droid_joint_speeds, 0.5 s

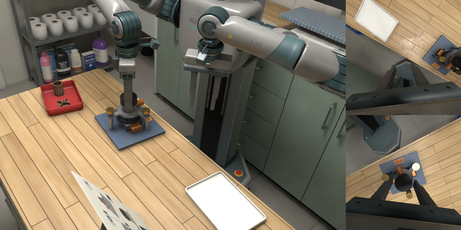R joints 123 14 -114 102 -60 72 122, 545 -7 120, 0 -1 -100, 72 69 0, 72. L joints 113 50 -86 123 114 -99 102, 466 232 178, 0 -1 -100, 45 -89 1, 52. Torso joints 619. Camera 1188 658 777, -63 -47 -62, -63 78 5

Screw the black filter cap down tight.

[0.17, 0.20, 0.07, 0.12, 0.11, 0.15, -0.05, 0.44, 0.00, 0.00, 0.00, 0.00, 0.00, 0.00, 0.00, 0.59, 0.000]
